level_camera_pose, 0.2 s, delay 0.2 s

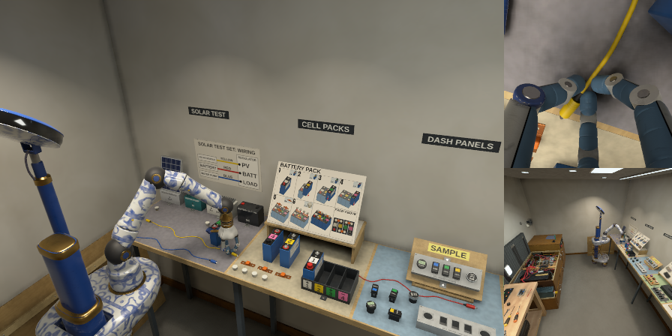R -168 1099 1362, 0 100 0, 55 1 83, 8, tips 0 -12 147, 10 6 147, -9 6 147. Base. Camera 1114, -2 44 90, 100 6 0
R458775591500600500555501583008t500500500i500500500m500500500 B500500500

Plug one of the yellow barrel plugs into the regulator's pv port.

R458776591499600500555501583000t500503500i493496500m506496500
